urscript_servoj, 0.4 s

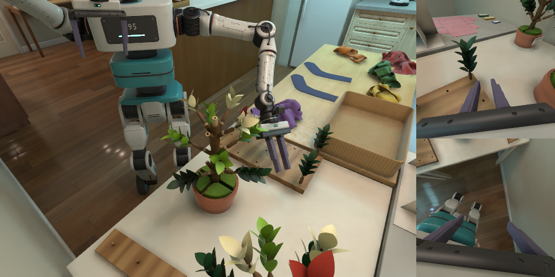R joints 130 20 -88 105 -45 104 -113, 285 -75 428, -9 -17 -98, 36 -92 12, 128. L joints 67 75 -102 88 15 -20 97, 581 519 80, 77 12 -63, 29 -94 17, 32. Torso joints 373. Base. Camera 1103 203 694, -76 7 -65, 11 99 -2
servoj([2.2618, 0.3527, -1.5422, 1.8403, -0.7875, 1.8168, -1.9672]) # right
rq_move(0) # right
servoj([1.1770, 1.3078, -1.7889, 1.5391, 0.2633, -0.3533, 1.6914]) # left
rq_move(192) # left
set_torso([0.373])
set_base([0.000, 0.000, 0.0000])

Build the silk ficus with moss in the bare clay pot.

servoj([1.1534, 1.2675, -1.7759, 1.4659, 0.2023, -0.4751, 1.6616]) # left
